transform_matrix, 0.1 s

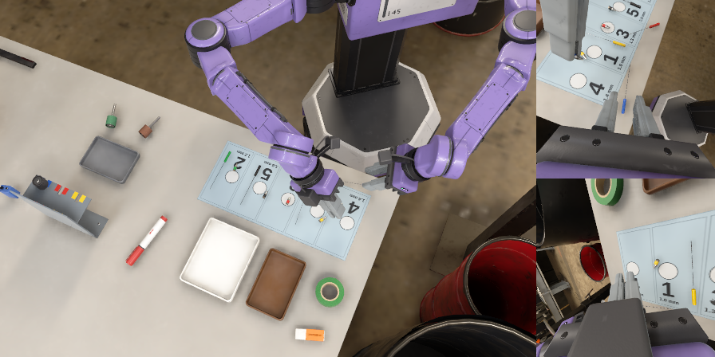R 577 -322 69, 43 37 -83, -48 -68 -55, 6. L 516 -222 52, -24 -55 -80, -91 40 0, 28. Camera 914 -465 1152, -38 1 -92, 21 98 -7
right matrix: 0.765 -0.482 0.427 0.577 -0.634 -0.681 0.366 -0.322 0.114 -0.551 -0.827 0.069; gripper: 0.006
left matrix: -0.324 -0.915 -0.242 0.516 -0.730 0.404 -0.550 -0.222 0.601 -0.001 -0.799 0.052; gripper: 0.028

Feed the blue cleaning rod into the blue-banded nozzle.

right matrix: 0.746 -0.477 0.464 0.578 -0.657 -0.642 0.395 -0.325 0.109 -0.600 -0.792 0.073; gripper: 0.000
left matrix: -0.324 -0.915 -0.242 0.517 -0.730 0.404 -0.551 -0.222 0.601 -0.002 -0.799 0.052
